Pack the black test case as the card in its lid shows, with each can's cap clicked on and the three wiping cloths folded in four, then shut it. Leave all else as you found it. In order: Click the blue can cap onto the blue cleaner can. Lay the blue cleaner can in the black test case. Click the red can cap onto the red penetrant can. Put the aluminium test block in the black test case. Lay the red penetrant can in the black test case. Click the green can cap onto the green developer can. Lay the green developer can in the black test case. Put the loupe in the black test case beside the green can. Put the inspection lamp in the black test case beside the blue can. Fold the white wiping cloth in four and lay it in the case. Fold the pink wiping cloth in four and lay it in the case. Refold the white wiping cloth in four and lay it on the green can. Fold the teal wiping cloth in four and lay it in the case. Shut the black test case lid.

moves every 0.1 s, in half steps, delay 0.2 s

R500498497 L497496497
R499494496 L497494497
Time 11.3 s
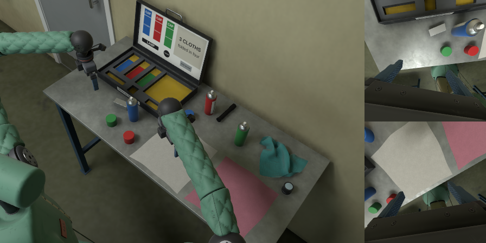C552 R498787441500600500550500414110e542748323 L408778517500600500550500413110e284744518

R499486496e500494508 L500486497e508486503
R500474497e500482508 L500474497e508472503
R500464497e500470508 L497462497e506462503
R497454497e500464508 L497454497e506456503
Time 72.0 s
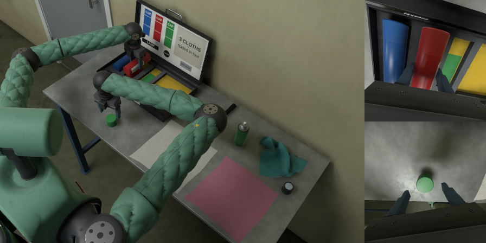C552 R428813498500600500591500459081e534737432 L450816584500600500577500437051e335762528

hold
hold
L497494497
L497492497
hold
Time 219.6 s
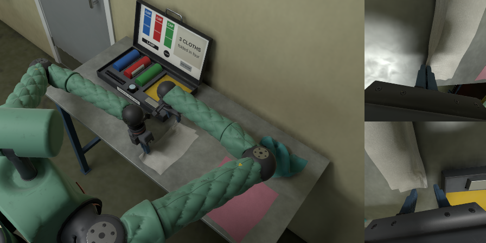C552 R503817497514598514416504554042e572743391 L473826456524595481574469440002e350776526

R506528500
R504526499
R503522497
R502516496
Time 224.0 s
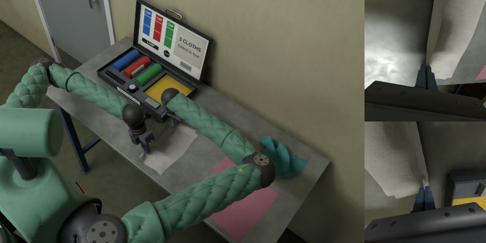C552 R505824497512598514416502554002e573748388 L474824455522596482574472439002e354774527

R523458478490504507500e510484485 L519458479512500516500
R525454480491504508500e509484486 L519454479512500516500
R526454478490504510500e512482481 L520454478512500516500
R526456475490504510500e509490483 L522456477512500516500
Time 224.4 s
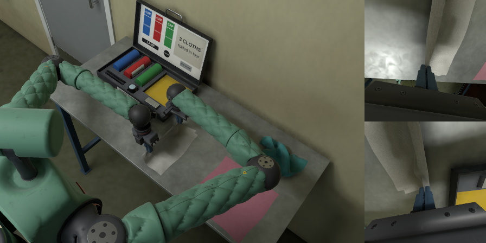C552 R510816493507599508417501556002e576743384 L477817452513599490577484438002e370769528

R528458474490506507500e509490483 L523458475512500516500
R532460473493504504500 L526460472510500510500
R532462473497504503500 L528462468
R533466471 L531464468501500501500
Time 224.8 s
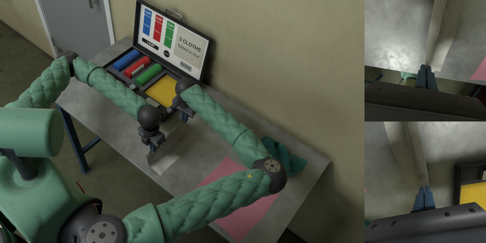C552 R516808489501600501419501559002e579739379 L482808447502600499578498437002e388763528

R535468470499502501500 L532468467
R535470470500502500500 L535470467
R533472471500504500500 L532472467
R536470471e512486469 L532472467
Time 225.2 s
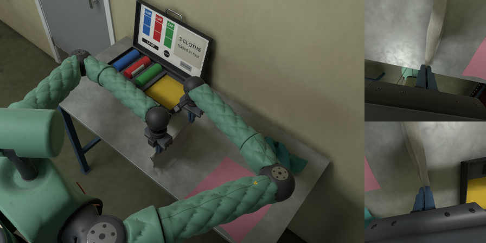C552 R523801483500600500420500560002e583737370 L489801441500600500578500437002e400760525

R535470470499502499500 L532472467
R530474474499502499500 L529474470e543488487
R526476478500504500500 L525476474e536490488
R520480484 L518482481e524496491
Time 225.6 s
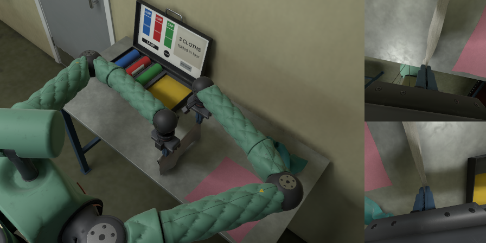C552 R531796476500600500421500562002e585733362 L496796434500600500578500437002e411757522

R513486488 L510486485e517498495
hold
hold
hold
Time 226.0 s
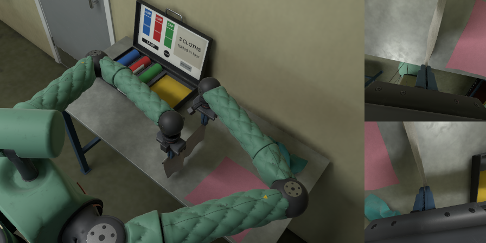C552 R535793473500600500422500563002e587733358 L500793430500600500578500437002e416755521

hold
hold
hold
hold
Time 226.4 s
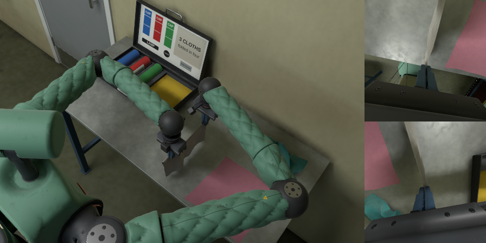C552 R535793473500600500422500563002e587732358 L500793430501600500578500437002e416755521

R499498501
hold
hold
hold
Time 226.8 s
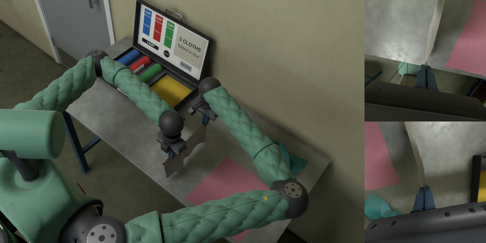C552 R535793473500600500422500563002e587732358 L500793430501600500578500437002e416755521

hold
hold
hold
hold
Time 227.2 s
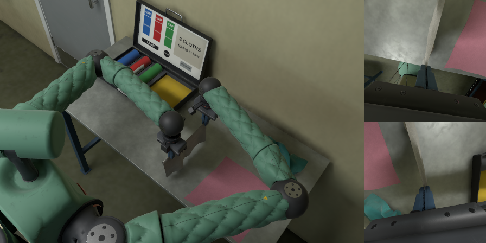C552 R535793473500600500422500563002e587732358 L500793430501600500578500437002e416755521

hold
R496504504 L494502500
R493510507500500497500 L490510504499500499500
R490520512499500496500 L484520507496500498500
R485526517499500496500 L481526509494502497500
R481530521497500494500 L476530512495502494500
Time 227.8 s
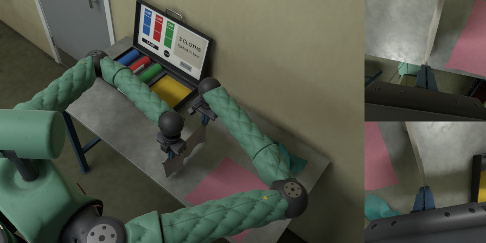C552 R535794474501600499422501563002e586733360 L500794431501600500578499437002e413757521

R477530525496500493500 L471532516495500494500
R472528526495500491500 L467528520493500493500
R470528526495500489500 L464528520490500493500
R470526526495500489500e474504563 L464526520492500491500
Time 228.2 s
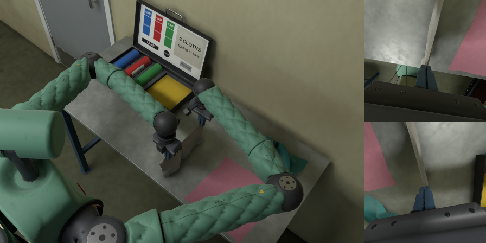C552 R531801478504600496422506563002e583736368 L496801434505600497577494437002e403763524

R468524527495500489500 L464526520493500493500
R468526527495500491500 L464526520493500493500
R469526529495500491500 L464526520492500494500
R471528525495500491500 L465528519492502494500
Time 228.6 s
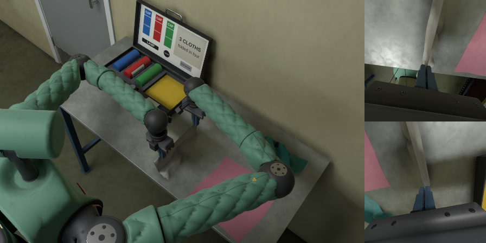C552 R525807483511599491423514562002e579736379 L489807439511599492577486437002e389768526

R471528525496500490500 L467528520493502493500e425518502
R471528525496500490500 L467530517493500493500
R471528525497500491500 L467528517493500493500
R474530522496500493500 L467530517492500494500
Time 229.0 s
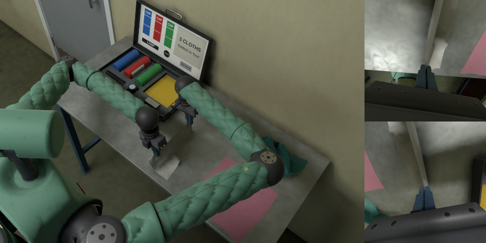C552 R519813488516598486424521562002e573737390 L483812444517598487575479438002e374772527

R475528523495500491500 L468530519492500494500
R474530525 L470532518495500494500
R472530523500500494500 L470530518
R478526521500500494500 L471526513497502500500
